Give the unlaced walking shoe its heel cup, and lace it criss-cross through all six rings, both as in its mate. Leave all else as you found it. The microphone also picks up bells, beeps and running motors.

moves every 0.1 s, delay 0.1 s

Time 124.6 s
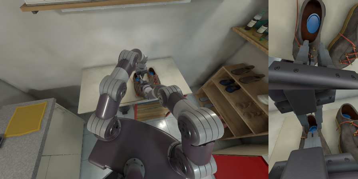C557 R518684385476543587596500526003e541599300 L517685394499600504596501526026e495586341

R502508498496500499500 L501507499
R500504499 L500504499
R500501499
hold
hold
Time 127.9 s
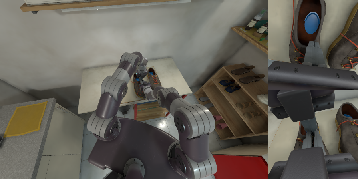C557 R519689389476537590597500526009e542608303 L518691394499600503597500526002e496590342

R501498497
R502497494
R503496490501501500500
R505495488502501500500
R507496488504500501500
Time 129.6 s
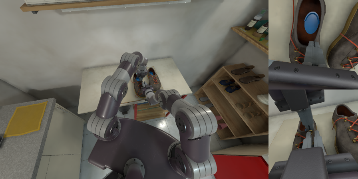C557 R523689383476529593597500525009e543609301 L518691394499600503597500526003e496590343

hold
hold
R500501499
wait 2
L500499499501503500500
R500501499 L501499500501508500500
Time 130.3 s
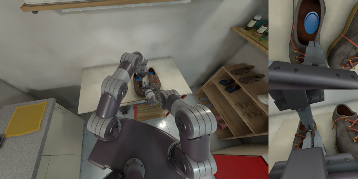C557 R523689383476529593597500525009e543610301 L518691394499600503597500526003e496590343

L502499501501512500500
R500502499 L503499502502515500500
L503499502503516500500
L504498502503517501500
L504498503503515500500
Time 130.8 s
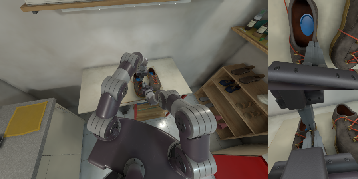C557 R523689384476529593597500525009e543610301 L519691395500600506600500504003e497590343

L504498504504513500500
L503497505504510500500
L503497505503506500500
L503498505502503499500
L503499505502502499500
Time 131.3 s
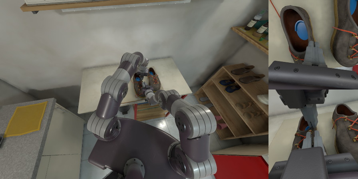C557 R523689384476529593597500525009e543610301 L521690398502599511598500483003e497589342

R500502499 L503498505502501499500
L503497505502500500500
L502498505502500500500
L502499504
hold
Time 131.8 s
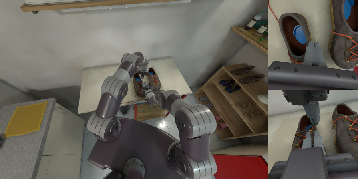C557 R523690384476528593597500525009e543610301 L522690401503599515598500481003e498590343

L500499500
hold
hold
L499497502502498500500
L499494506504496499500
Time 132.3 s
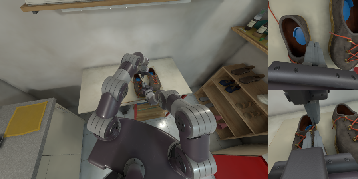C557 R523690384476529593597500525009e543610301 L523690401503599515598500481003e498591343

L498491511506493499500
L496488515507490499500
L495484518508489499500
L493482520509489500500
L492481520509490500500
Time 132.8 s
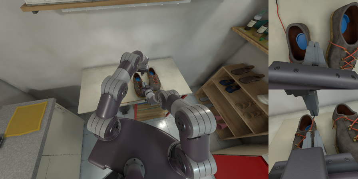C557 R523690384476529593597500525009e543610301 L521685408502597526600500495003e497588342

L491479520509492501500
L490479520509492501500
L490480519508493501500
L493485514506495500500
L495490509504496500500
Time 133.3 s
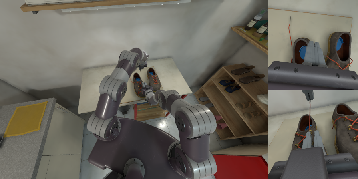C557 R523690384476529593597500525009e543610301 L516675419496592540599500510003e495586342

L497495504
hold
hold
hold
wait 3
L500497503502499500500
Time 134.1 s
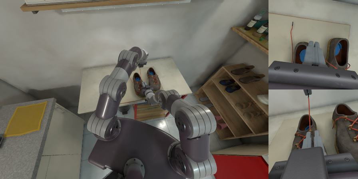C557 R523690384476529593597500525009e543610301 L515673422494590543599500514003e495585342

L499494507504499501500
L498490513505498501500
L497487518507497501500
L496486521508497501500
L497486521508497502500
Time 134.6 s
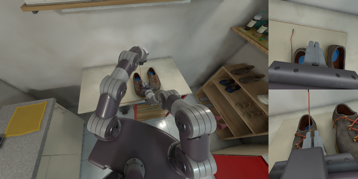C557 R523690383476529593597500525009e543610301 L514669428491586550599500517003e495587342

L498488516506497501500
L499492510505498501500
L499496505
hold
L500499499
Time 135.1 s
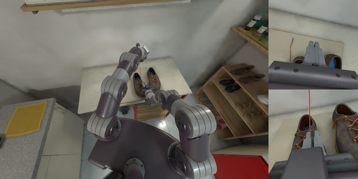C557 R523690384476529593597500525009e543610301 L513665435488581557598500520003e495590344

hold
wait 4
L499498501
L499496503501499500500
L499496505502499500500
L500495505503499500500
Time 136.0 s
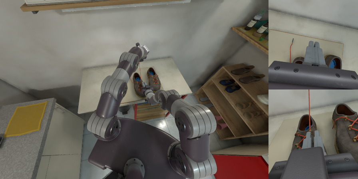C557 R523690383476529593597500525009e543610301 L513664436488581557598500521003e495590344

L499496504502499501500
L499496504502499501500
L499496504502499500500
L500495504502499500500
L500495504502499501500
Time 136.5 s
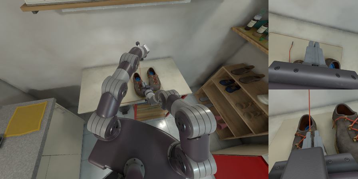C557 R523690383476529593597500525009e543610301 L512662439486579560597500523003e495591344

L499496504502499501500
L499497504502499500500
L499496505502499500500
L499495505502499501500
L499496504502499501500
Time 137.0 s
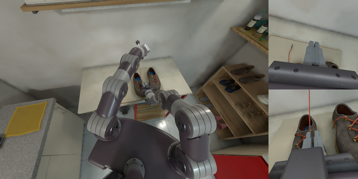C557 R523690383476529593597500525009e543610301 L512660442484577562597500525003e496593345

L500497503502499500500
L500497501
hold
hold
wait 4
L499498502501500500500
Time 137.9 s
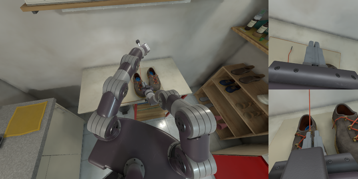C557 R523690383476529593597500525009e543610301 L512660443483576563597500526003e496595346

L499496504502500501500
L499494507503500501500
L499493508504500501500
L498493509504500501500
L499494508
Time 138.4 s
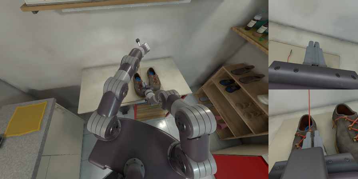C557 R523690383476529593597500525009e543610301 L511658447482573566597500526003e496597346

L502500504501501500500
R500500499499500499500 L507507499500502500500
R500494497498500499500 L513516495498504499500
R502486495496500498540 L518525491495506499500
R509478492495500498540 L520531487493506499500
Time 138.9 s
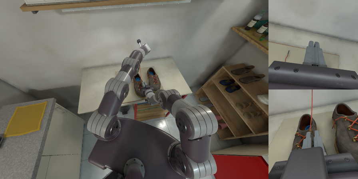C557 R523688382476531592597500525015e543609300 L515662447485574566598500522003e497601347

R518474488494500498526 L519533484493505498500
R527473487494500498500 L516535479494504498500
R534472489494500498500 L512538475495502499500
R542472491493500498500 L509539474495500499500
R548471493493500498500 L507540474495500499500
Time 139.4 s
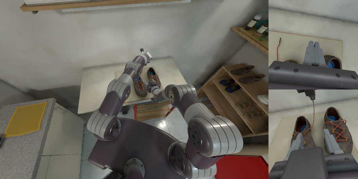C557 R535675377477542588597499526056e550591296 L523681438491581558599500516003e500607346

R550471495493500498500 L505536478495500499500
R548472495493500498500 L503532482496499499500
R540476495494500498500 L501529486496498499500
R529483496496500499500 L500527489497498499500
R516490498498501499500 L499520492498498499500
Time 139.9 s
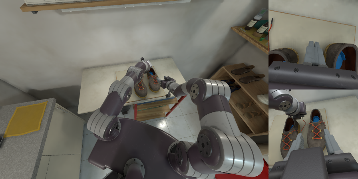C557 R558662375478552582596500526056e563574289 L524700429491586551598500518003e502615345

L499514494
L499506497499500500500
L499502498
R500499499
hold
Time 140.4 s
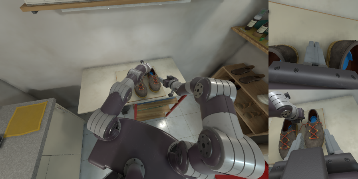C557 R560661375479553582597499525056e565572288 L524705427491587549598500519003e502621345

L499499498500500500518
hold
hold
L500498499
L500497499
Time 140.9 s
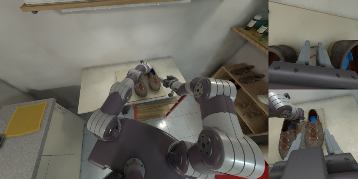C557 R560661375479553582597499525056e565572288 L524705427491587549598500519021e502620345

L499494498
L499489498
L498480499
L497472498
L494464496500499500500
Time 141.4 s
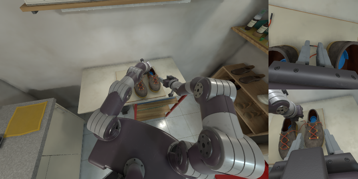C557 R560661375479553582597499525056e565572288 L524699427491587549598500518021e502616345

L492458494499499500539
L486457489498499500500
L480459483497498500500
L471465476497498499500
L464472470496498499500
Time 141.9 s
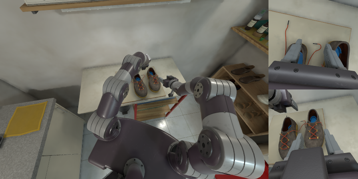C557 R560661375479553582597499526056e565572288 L517679422490588547598500521060e499593342

L458478465495498499500
L455481462494498500500
L454482461494498500500
L455482462494498499500
L457483464494498499500e475473480
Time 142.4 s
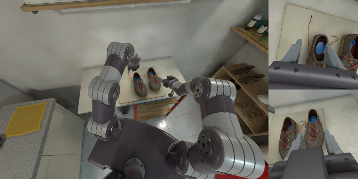C557 R561661375479553582597499526056e566572289 L495668404491591540597499523060e486570333

L461486467495498500500e478478481
L470489475496499500500e484484485
L481492483497499500500
L491496491
L497498497
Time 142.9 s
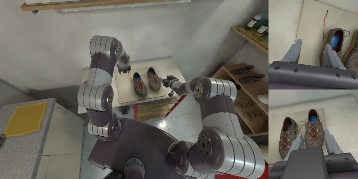C557 R561660375479553582597499525056e566572289 L480662391492594534597499526060e476558324

hold
hold
L508504501499500499460
L518510504498501498460
L530517509497501496460
